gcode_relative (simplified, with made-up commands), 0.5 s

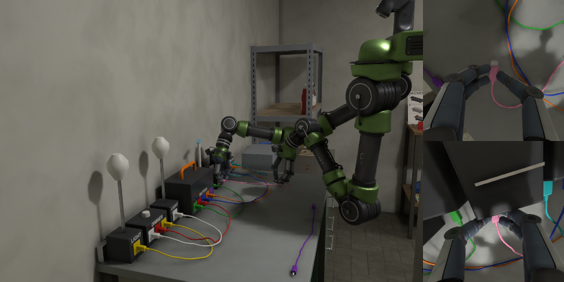R 692 127 47, 7 -9 -99, 2 -100 9, 9, tips 0 -12 144, 12 13 147, -12 16 146. L 421 131 84, 16 31 -94, 89 -46 0, 9, tips 0 13 144, 12 -13 145, -12 -13 145. Base. Camera -102 1402 526, 54 -82 -20, -84 -54 -4

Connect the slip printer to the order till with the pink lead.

T1 G91 G1 X-8.3 Y0.6 Z-1.9 A0.0 B0.0 C0.0 S13.3
T1 M100 (thumb) 0.0 -38.5 25.1
T1 M100 (index) 0.0 35.9 18.9
T1 M100 (middle) 0.0 33.3 16.0
T2 G91 G1 X0.7 Y0.0 Z-0.3 A0.0 B0.0 C0.0 S0.0
M100 (base) 0.5 0.0 0.0
